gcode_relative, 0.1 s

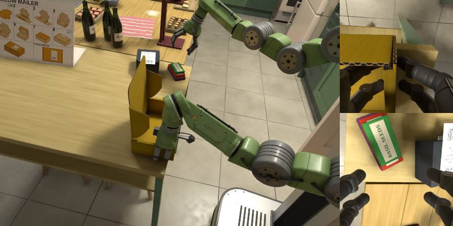R 665 -481 911, 33 18 -93, 88 30 37, 78, tips 18 -47 147, 18 47 147, -18 46 147, -18 -47 147. L 542 122 810, 12 3 -99, -17 99 1, 13, tips 18 6 146, 18 -22 146, -18 -22 146, -18 11 147. Base. Camera 401 626 1538, 18 -69 -70, -94 -33 9

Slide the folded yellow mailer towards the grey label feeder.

T1 G91 G1 X0.0 Y0.0 Z0.0 A0.0 B0.0 C0.0 S78.0
T2 G91 G1 X-0.7 Y-0.2 Z0.4 A0.0 B0.0 C0.0 S6.2
T2 M100 (index) 0.0 1.5 0.0
T2 M100 (middle) 0.0 1.2 0.0
